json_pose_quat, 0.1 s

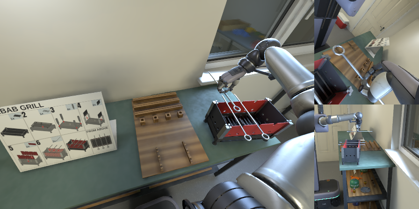R 422 -421 252, 0 -1 -100, 13 99 -1, 0, tips 15 30 91, 16 44 92, 6 37 53, -9 36 47. Base. Head -18 48. Camera 130 -19 620, 63 -21 -74, -31 -95 1
{"arm": {"position": [0.422, -0.421, 0.252], "rotation": [0.001, 0.066, 0.998, -0.006], "gripper": 0.000, "thumb": [0.015, 0.030, 0.091], "index": [0.016, 0.044, 0.092], "middle": [0.006, 0.037, 0.053], "ring": [-0.009, 0.036, 0.047]}, "base": [0.000, 0.000, 0.000], "head": [-0.315, 0.838]}

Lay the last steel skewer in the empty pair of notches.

{"arm": {"position": [0.419, -0.426, 0.251], "rotation": [0.002, 0.066, 0.998, -0.002], "thumb": [0.016, 0.036, 0.088], "index": [0.017, 0.039, 0.088]}, "base": [-0.018, -0.040, -0.028]}
